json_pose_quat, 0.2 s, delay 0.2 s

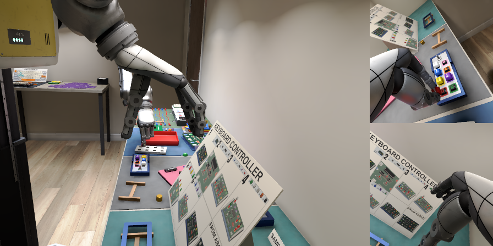R 626 -259 342, 4 2 -100, 91 41 5, 104, tips 9 -10 133, 25 112 135, 7 113 135, -11 113 131. L 369 306 77, 3 -4 -100, -50 86 -5, 2, tips 16 -38 135, 18 -64 135, 7 -47 73, -11 -45 65. Base. Camera 753 -665 480, -20 94 -28, 97 22 6
{"right": {"position": [0.626, -0.259, 0.342], "rotation": [0.012, 0.544, 0.839, 0.020], "gripper": 0.104, "thumb": [0.009, -0.010, 0.133], "index": [0.025, 0.112, 0.135], "middle": [0.007, 0.113, 0.135], "ring": [-0.011, 0.113, 0.131]}, "left": {"position": [0.369, 0.306, 0.077], "rotation": [0.012, -0.260, 0.965, -0.023], "gripper": 0.002, "thumb": [0.016, -0.038, 0.135], "index": [0.018, -0.064, 0.135], "middle": [0.007, -0.047, 0.073], "ring": [-0.011, -0.045, 0.065]}, "base": [0.000, 0.000, 0.000]}

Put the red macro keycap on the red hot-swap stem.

{"right": {"position": [0.626, -0.260, 0.342], "rotation": [0.012, 0.544, 0.839, 0.021]}, "left": {"position": [0.378, 0.291, 0.066], "rotation": [0.006, -0.182, 0.983, -0.024], "gripper": 0.000, "thumb": [0.017, -0.044, 0.133], "index": [0.018, -0.059, 0.134]}}
